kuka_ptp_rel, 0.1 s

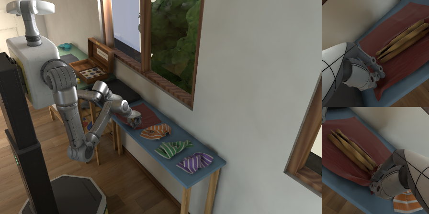R joints -3 11 -31 115 -7 -74 27, 488 -153 20, -1 0 -100, 99 10 -1, 0, tips 19 50 131, 23 61 137, 6 52 133, -11 46 60. L joints 15 20 -58 109 -8 -81 60, 493 44 18, -2 0 -100, -99 10 2, 0, tips 20 -58 129, 30 -55 135, 5 -41 127, -11 -46 60. Torso joints 812. Base. Camera -284 -1373 1137, 52 65 -56, 79 -61 3

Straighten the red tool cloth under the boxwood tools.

L: SET_thumb({thumb_x -0.4, thumb_y 1.7, thumb_z 2.3})
L: SET_index({index_x -0.2, index_y -1.1, index_z 1.6})
L: SET_middle({middle_x 0.0, middle_y -1.1, middle_z 0.9})
L: SET_ring({ring_x -0.5, ring_y -1.2, ring_z -1.8})
